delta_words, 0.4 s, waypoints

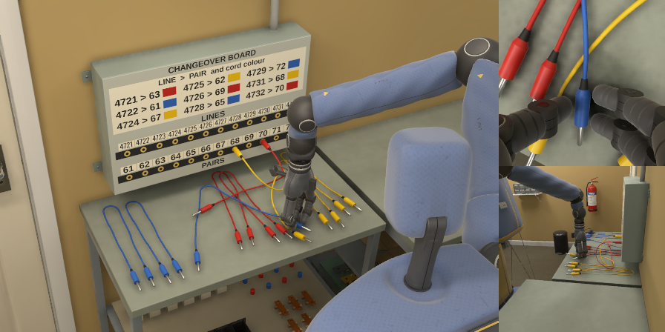R 170 1288 1478, 1 100 -4, 52 2 85, 18, tips 0 -21 177, 15 19 178, -15 20 178. Base. Camera 1312, 2 60 80, 100 -3 0

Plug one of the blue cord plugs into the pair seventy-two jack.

R right 1 down 9 near 1 tipaway 0 close 6t500500500i500496500m500495500 B500500500
